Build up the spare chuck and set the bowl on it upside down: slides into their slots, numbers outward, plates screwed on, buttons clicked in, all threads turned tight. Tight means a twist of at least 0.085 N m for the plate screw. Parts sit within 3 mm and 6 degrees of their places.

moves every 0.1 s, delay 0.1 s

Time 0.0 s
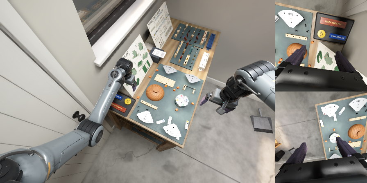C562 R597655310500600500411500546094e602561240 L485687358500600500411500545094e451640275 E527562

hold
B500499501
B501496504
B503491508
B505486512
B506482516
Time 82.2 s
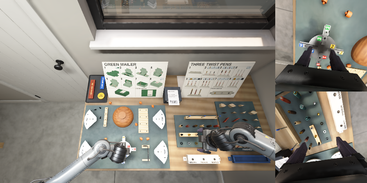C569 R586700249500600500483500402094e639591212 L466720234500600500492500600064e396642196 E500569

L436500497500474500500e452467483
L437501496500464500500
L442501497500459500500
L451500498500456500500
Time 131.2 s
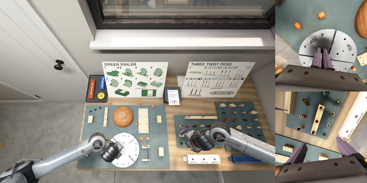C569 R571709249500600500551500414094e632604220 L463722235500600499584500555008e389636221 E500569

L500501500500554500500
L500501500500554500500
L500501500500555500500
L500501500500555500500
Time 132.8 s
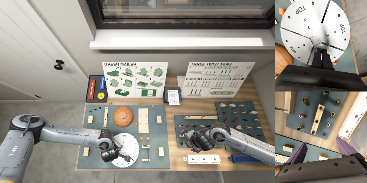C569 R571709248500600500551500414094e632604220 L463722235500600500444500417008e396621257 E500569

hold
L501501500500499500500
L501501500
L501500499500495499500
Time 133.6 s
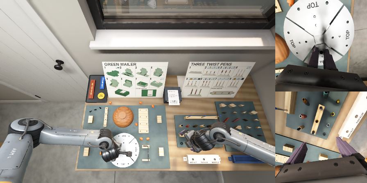C569 R571709248500600500551500414094e632604220 L464722235500600500486500401020e393625250 E500569

L500500500500445500500
L500500500500445500500
L500500500500445500500
L500500500500445500500
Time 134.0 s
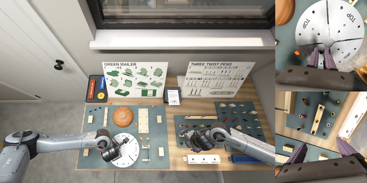C569 R571709248500600500551500414094e632604220 L464722235500600500564500423020e390630239 E500569

L500500500500446501500
L501500500501446501500
L501500500501445500500
L500500499500445500500
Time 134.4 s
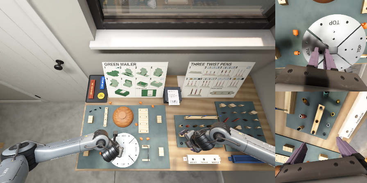C569 R571709249500600500551500414094e632604220 L464722235500600500600500495020e389634228 E500569

L500500500500446500500
L501500500500445500500
L500500500500445500500
L500500500500445500500
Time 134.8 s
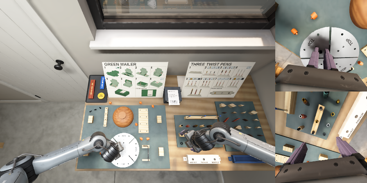C569 R571709249500600500551500414094e632604220 L464722235500600499570500571020e389638215 E500569

L501500500500446500500e507508463
L501500500500446500500
L500500500500445501500
L500499501500445501500
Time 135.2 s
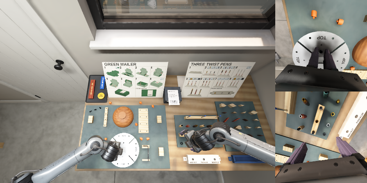C569 R571709248500600500551500414094e632604220 L464722235501600499495501600020e393641199 E500569

L501499500501446500500
L500500500501446500500
L499500501500446500500
L501500500500446500500
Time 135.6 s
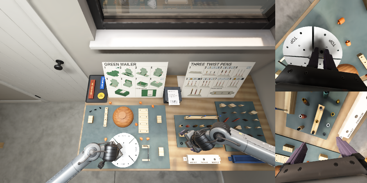C569 R571709249500600500551500414094e632604220 L464722235500600500422501563020e398641184 E500569

L501499500501446500500
L500499501501446500500
L500500501500446500500
L500500500500446500500
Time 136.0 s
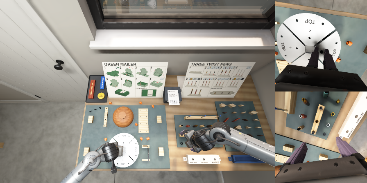C569 R571709249500600500551500414094e632604220 L464722235501600500401501485020e403640174 E500569

L500500500500446501500
L499500501500446501500
L500500501501446500500
L500500500501446500500e508500494
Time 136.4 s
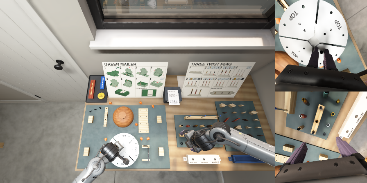C569 R571709249500600500551500414094e632604220 L464722236500600500445500417020e408640169 E500569

L500500500500448500500
L499500501500454500500
L500500499500472501500
L500500500500491501500
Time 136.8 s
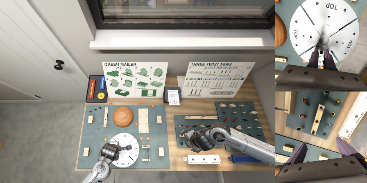C569 R571709248500600500551500414094e632604220 L464722235500600500514500401020e413641167 E500569

hold
L500500500500500500480
hold
L500500500
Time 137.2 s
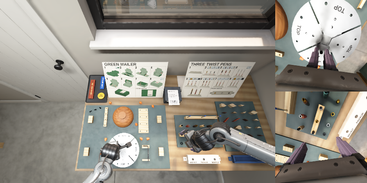C569 R571709248500600500551500414094e632604220 L464722235500600500518500402020e413641167 E500569

hold
hold
hold
L500500500500504500500
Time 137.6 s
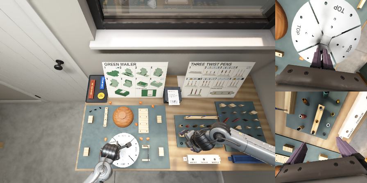C569 R571709248500600500551500414094e632604220 L464722235500600500518500402009e413641167 E500569

L500500501500524500500
L500500501500544500500
L500500501501553500500
L500500501501555500500
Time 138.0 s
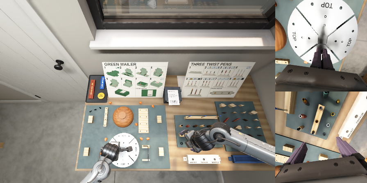C569 R571709248500600500551500414094e632604220 L464722235500600500474500404009e408640170 E500569

L500500501500555500500
L500500501500555500500e489500511
L500500501500555500500e488501514
L500500501500555500500
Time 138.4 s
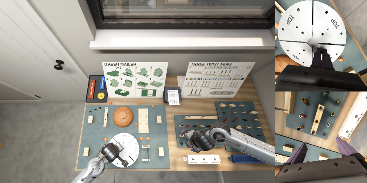C569 R571709248500600500551500414094e632604220 L464722235500600500411500455009e402640175 E500569

L500500501500555500500
L500500502500556500500e491502521
L501500502500555500500
L501500501500555499500
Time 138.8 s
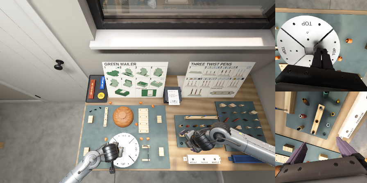C569 R571709248500600500551500414094e632604220 L464722235500600500407500536008e398641183 E500569

L501500501500555499500
L501500501500555500500e488500536
L501500501500555500500
L501500501500556499500
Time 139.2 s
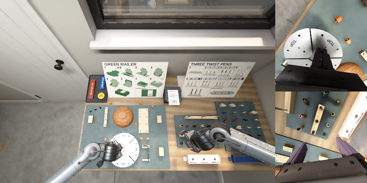C569 R571709248500600500551500414094e632604220 L463722235500600500463500593008e394641197 E500569

L501500500500556499500
L501500500500555500500
L501500500500554500500
L501500500500555500500
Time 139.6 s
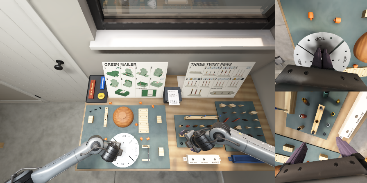C569 R571710248500600500551500414094e632605220 L463722235500600500545500589008e390638213 E500569

L501500500500555500500
L501500500500554500500
L500501500500554500500
L500501500500555500500
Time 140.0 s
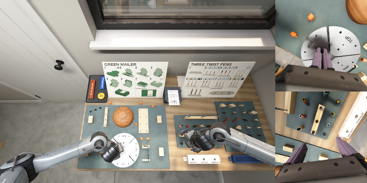C569 R571710249500600500551500414094e632605220 L464723235500600500596500527008e389635227 E500569

L500501500500555500500
L500501500500554500500
L500501500500554500500
L499501500500555500500
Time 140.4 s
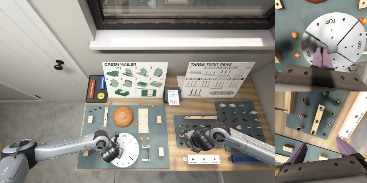C569 R571710249500600500551500414094e632605220 L464723235500600500584500446008e390630238 E500569

L499501500500555500500
L499501500500554500500
L500501500500554500500
L500501500500554500500
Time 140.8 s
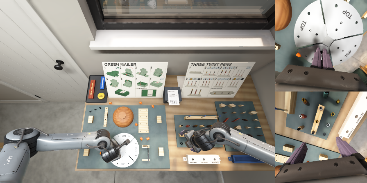C569 R571710249500600500551500414094e632605220 L464723235500600500517500401008e393625249 E500569

L500501501500553500500
L500501501500547500500
L500501501501528500500
L500501501501510500500
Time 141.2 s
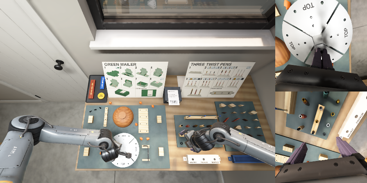C569 R571710249500600500551500414094e632605220 L464723235500600500447500415008e397620258 E500569

hold
hold
L500501501500499500512
hold
hold
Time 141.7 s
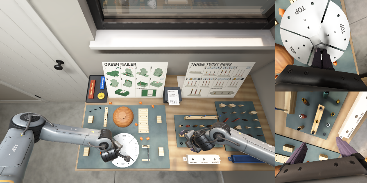C569 R571710248500600500551500414094e632605220 L463723235501600500443500418008e397620258 E500569

hold
hold
hold
L501499500500496500500
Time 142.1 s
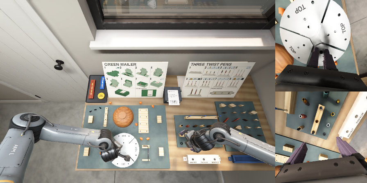C569 R571710248500600500551500414094e632605220 L463723235500600500444500417020e397620258 E500569

L501499500500477500500
L501500500500456500500
L500501499500446500500
L500500499500445500500
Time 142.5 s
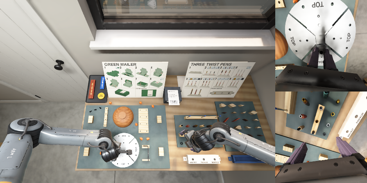C569 R571710248500600500551500414094e632605220 L464723235500600500496500400020e393624251 E500569

L500500500500445500500
L500500500500445500500
L500500500500445500500
L500500500500446501500
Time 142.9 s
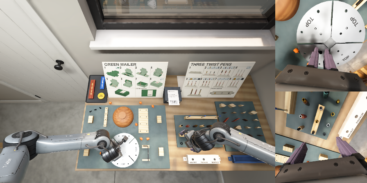C569 R571710248500600500551500414094e632605220 L464723235500600500571500430020e390629240 E500569

L500500500500446501500
L500500500500445500500
L500500500500445500500
L500500500500446500500
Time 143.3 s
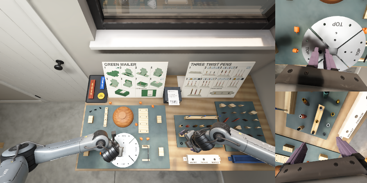C569 R571710249500600500551500414094e632605220 L463723235500600499600500506020e389634229 E500569

L501500500501446500500
L500500500500445500500
L501500500500445500500e504511466
L501500500500445500500
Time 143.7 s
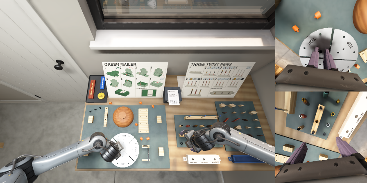C569 R571710249500600500551500414094e632605220 L464723236500600499563500578020e389638215 E500569

L500500499500446500500
L500500501500446501500
L501500501500445501500
L501500500500445500500
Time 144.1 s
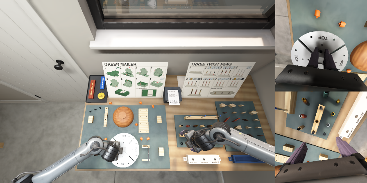C569 R571709249500600500551500414094e632604220 L464722235500600499484501599020e393641199 E500569

L499500500501446500500
L500499500501446500500
L500499500500446500500
L501500500500446500500
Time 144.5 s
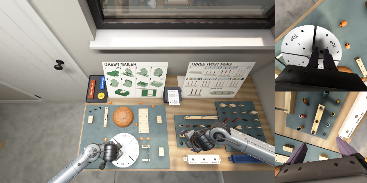C569 R571709249500600500551500414094e632604220 L464722235501600500416501555020e398641184 E500569

L500500501501446500500
L500499501501446500500
L500500501500446500500
L501500500500446500500
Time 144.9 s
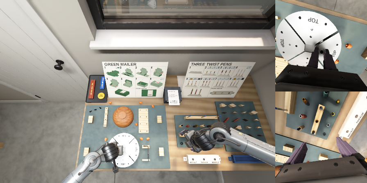C569 R571709248500600500551500414094e632604220 L464722235501600500403501475020e403640175 E500569

L500500501500446501500
L499500501500446501500
L500500500501446500500e508500493
L500500499501446500500
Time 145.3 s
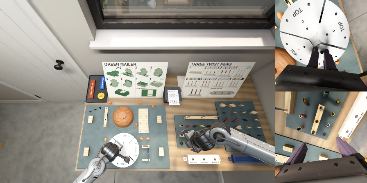C569 R571709248500600500551500414094e632604220 L464722235500600500454500411020e408640170 E500569

L500500501500448500500
L500500501500454500500
L500500500500472501500
hold
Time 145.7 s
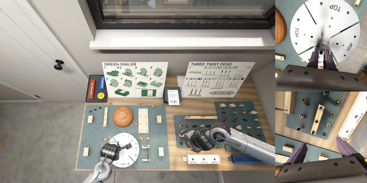C569 R571709248500600500551500414094e632604220 L464722235500600500517500401020e414641167 E500569

hold
L500500500500501500480
hold
L500500500
hold
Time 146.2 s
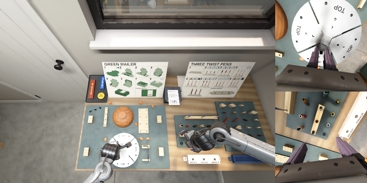C569 R571709249500600500551500414094e632604220 L464722236500600500517500401020e413641167 E500569

hold
hold
hold
hold
L500500500500503500500
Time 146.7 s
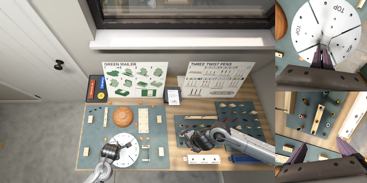C569 R571709248500600500551500414094e632604220 L464722235500600500517500401009e413641167 E500569

L500500500500523500500e488498504
L500500500501544500500
L499500501500553500500
L500501501500555500500
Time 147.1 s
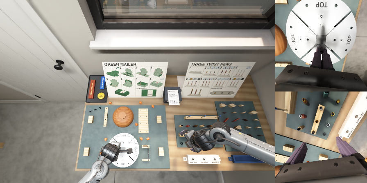C569 R571709248500600500551500414094e632604220 L464722235500600500463500407009e407640170 E500569

L500501502500555500500
L500500502500555499500
L500500502501555499500
L500501502501555500500
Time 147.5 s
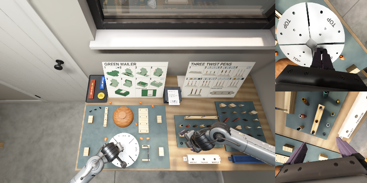C569 R571709248500600500551500414094e632604220 L464722235500600500407500464009e403640174 E500569

L500501502501555500500e487502522
L500501502500555500500
L500501502500555500500
L501501502501556500500e486501532
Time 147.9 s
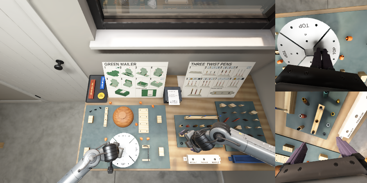C569 R571709248500600500551500414094e632604220 L463722235500600499411500545009e399641182 E500569

L501501502501556499500
L502501502500555499500
L502501502500555500500e489499539
L502501501500555500500
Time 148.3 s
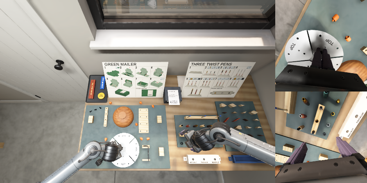C569 R571709248500600500551500414094e632604220 L463723235500600500474500596009e393641197 E500569

L502501501500555499500
L502501500500555499500
L502501500500556499500
L502501499500555500500
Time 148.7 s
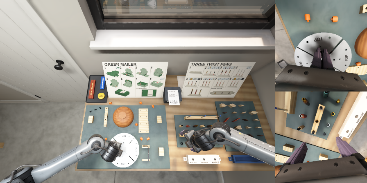C569 R571710249500600500551500414094e632604220 L463723236500600500554500584009e389638214 E500569

L502501499500555500500
L502501499499555500500
L501501498499555500500
L501501498500555499500
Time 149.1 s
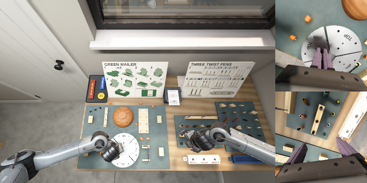C569 R571709249500600500551500414094e632604220 L464723236499600500599501516009e389634227 E500569

L500501499500555499500
L500501499499555500500
L500501499500554501500
L499501499500554500500
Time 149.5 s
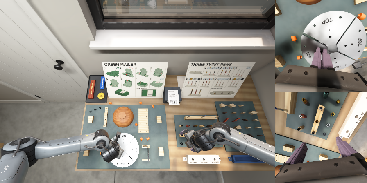C569 R571709249500600500551500414094e632604220 L464723236500600500578500438009e390630239 E500569

L499501499500555500500
L499501499500555500500
L500501500500555500500
L500501500500554500500
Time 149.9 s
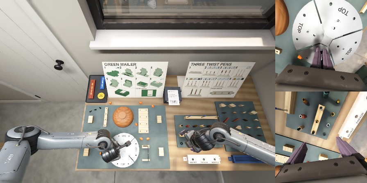C569 R571709248500600500551500414094e632604220 L464723235500600500506500400009e393625250 E500569

L500501501500552500500
L500501501500547500500
L500501501500529500500
hold
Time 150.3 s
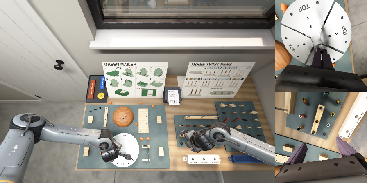C569 R571709249500600500551500414094e632604220 L464723235500600500445500417009e397620258 E500569

hold
hold
L500501501501499500511
hold
hold
